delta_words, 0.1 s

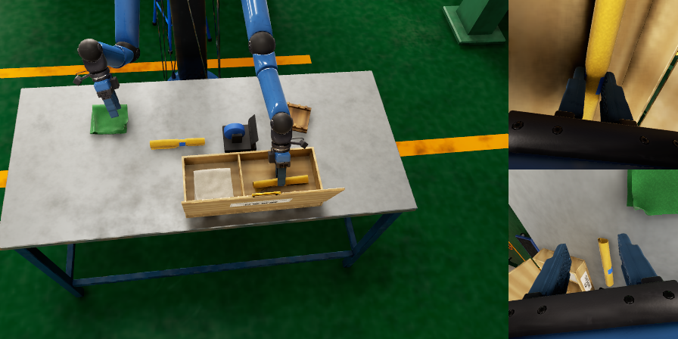R -406 1304 937, 27 84 -47, -11 51 85, 60. L 205 1414 734, 7 82 -56, 10 -57 -82, 23. Base. Camera 2312, 7 88 48, 100 -8 0

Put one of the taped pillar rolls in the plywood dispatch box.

R away 1 L down 3 away 1 tipaway 0 close 22 B500500500
